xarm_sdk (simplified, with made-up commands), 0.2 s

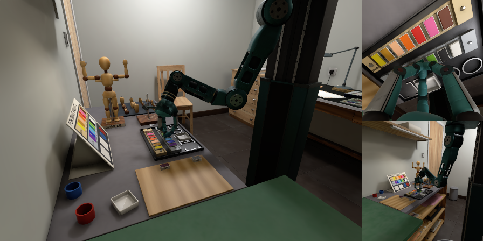R 425 -206 837, 2 -1 -100, -94 -35 -1, 0, tips 0 -5 152, 7 4 152, -7 4 152. Base. Camera 796 501 1215, -50 -78 -37, -84 54 -1
arm.set_servo_cartesian([424.6, -205.8, 836.6, -179.2, -0.9, -69.8])
arm.set_gripper_position(0)
arm.move_thumb(0.0, -5.2, 152.1)
arm.move_index(7.0, 4.1, 151.8)
arm.move_middle(-6.6, 3.8, 151.8)
base.move(0.0, 0.0, 0.0)

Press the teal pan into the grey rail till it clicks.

arm.set_servo_cartesian([422.6, -212.7, 846.7, -180.1, -0.2, -69.8])
arm.move_thumb(0.0, 4.4, 147.7)
arm.move_index(-3.6, -2.0, 145.5)
arm.move_middle(5.3, -3.1, 145.5)
base.move(0.1, 0.0, 0.0)
